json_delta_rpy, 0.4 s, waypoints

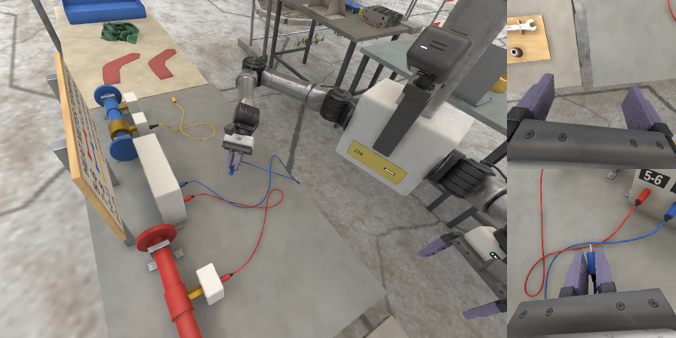R 496 -307 113, 69 43 -59, 53 -85 0, 13. L 479 257 288, 37 -18 -91, -49 -87 -3, 94. Base. Camera 847 81 710, -50 -42 -76, -72 69 8

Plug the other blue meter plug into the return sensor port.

{"right": {"position": {"x": -1.0, "y": -144.8, "z": -3.5}, "rotation": {"roll": 0.1, "pitch": 0.0, "yaw": -13.0}, "grip": 0.01}, "left": {"position": {"x": 0.1, "y": 0.1, "z": -0.2}}}
